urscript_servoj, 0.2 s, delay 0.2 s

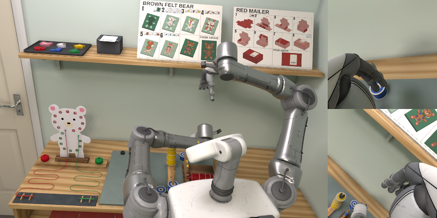R joints 123 59 -62 108 99 -102 78, 533 -92 582, 0 0 -100, 100 0 0, 104, tips 9 -10 133, 25 112 135, 6 113 135, -11 113 131. L joints 91 17 -86 88 51 -78 121, 692 -167 153, 6 -26 -96, -95 -31 2, 63, tips 12 -11 134, 26 -90 135, 7 -90 135, -11 -44 71. Torso joints 654. Base. Camera -527 322 1058, 87 -19 -46, -18 -98 7
servoj([2.1462, 1.0329, -1.0831, 1.8858, 1.7352, -1.7782, 1.3649]) # right
rq_move(0) # right
set_thumb([0.009, -0.010, 0.133]) # right
set_index([0.025, 0.112, 0.135]) # right
set_middle([0.006, 0.113, 0.135]) # right
set_ring([-0.011, 0.113, 0.131]) # right
servoj([1.5853, 0.2923, -1.4932, 1.5309, 0.8975, -1.3572, 2.1095]) # left
rq_move(101) # left
set_thumb([0.012, -0.011, 0.134]) # left
set_index([0.026, -0.090, 0.135]) # left
set_middle([0.007, -0.090, 0.135]) # left
set_ring([-0.011, -0.044, 0.071]) # left
set_torso([0.654])
set_base([0.000, 0.000, 0.0000])

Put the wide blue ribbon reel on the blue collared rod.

servoj([2.1447, 1.0341, -1.0832, 1.8890, 1.7352, -1.7771, 1.3663]) # right
set_middle([0.007, 0.113, 0.135]) # right
servoj([1.5073, 0.3224, -1.4709, 1.3187, 0.9204, -1.2427, 2.1198]) # left
set_middle([0.007, -0.091, 0.135]) # left
set_torso([0.655])
set_base([0.000, 0.000, 0.0002])
